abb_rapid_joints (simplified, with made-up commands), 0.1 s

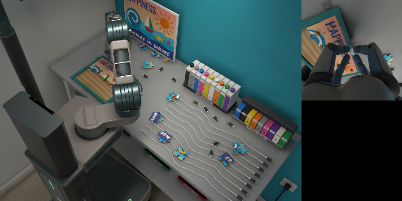R joints 40 -88 39 84 0 57 117, 491 230 67, 0 0 -100, 35 -94 0, 22, tips 0 -20 157, 20 0 157, 0 21 157, -20 0 157. Torso joints 562. Base. Camera -429 -682 1270, 51 37 -77, 60 -80 1
MoveAbsJ [40.0,-87.6,38.9,84.1,-0.4,56.8,117.3], v10, fine, tool0;
g_MoveTo 21.8;
Set_thumb [0.0,-20.3,157.5];
Set_index [20.2,0.0,157.1];
Set_middle [0.0,20.5,157.4];
Set_ring [-20.2,0.0,157.3];
Set_torso [562.1];
Set_base [0.0,0.0,0.0];

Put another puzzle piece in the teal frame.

MoveAbsJ [44.3,-83.4,41.1,80.4,0.6,58.4,118.4], v400, fine, tool0;
g_MoveTo 21.9;
Set_index [19.8,0.0,157.1];
Set_ring [-20.3,0.0,157.3];
Set_base [0.1,0.0,0.0];
